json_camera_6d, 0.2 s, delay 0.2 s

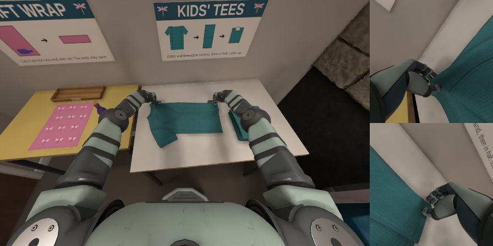R 212 -149 877, -1 47 88, 1 -88 47, 20, tips 12 23 104, 17 56 105, 3 56 105, -10 56 102. L -216 -146 877, -1 48 88, -2 88 -48, 20, tips 12 -23 104, 18 -56 105, 3 -56 105, -10 -57 102. Base. Head 0 56. Camera 678, 0 -55 -83
{"right": {"position": [0.212, -0.149, 0.877], "rotation": [-1.000, -0.010, -0.006, 0.006, -0.881, 0.472], "gripper": 0.020, "thumb": [0.012, 0.023, 0.104], "index": [0.017, 0.056, 0.105], "middle": [0.003, 0.056, 0.105], "ring": [-0.010, 0.056, 0.102]}, "left": {"position": [-0.216, -0.146, 0.877], "rotation": [1.000, 0.020, -0.001, -0.018, 0.877, -0.481], "gripper": 0.020, "thumb": [0.012, -0.023, 0.104], "index": [0.018, -0.056, 0.105], "middle": [0.003, -0.056, 0.105], "ring": [-0.010, -0.057, 0.102]}, "base": [0.000, 0.000, 0.000], "head": [0.000, 0.979]}

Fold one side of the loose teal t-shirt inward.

{"right": {"position": [0.212, -0.152, 0.877], "rotation": [-1.000, -0.010, -0.006, 0.006, -0.891, 0.454], "gripper": 0.035, "thumb": [0.012, 0.014, 0.104], "index": [0.017, 0.064, 0.105], "middle": [0.003, 0.065, 0.105], "ring": [-0.010, 0.065, 0.102]}, "left": {"position": [-0.216, -0.149, 0.878], "rotation": [1.000, 0.021, -0.002, -0.019, 0.884, -0.466], "gripper": 0.034, "thumb": [0.012, -0.015, 0.104], "index": [0.018, -0.064, 0.105], "middle": [0.003, -0.064, 0.105], "ring": [-0.010, -0.065, 0.102]}, "base": [0.000, 0.000, 0.000], "head": [0.001, 0.978]}
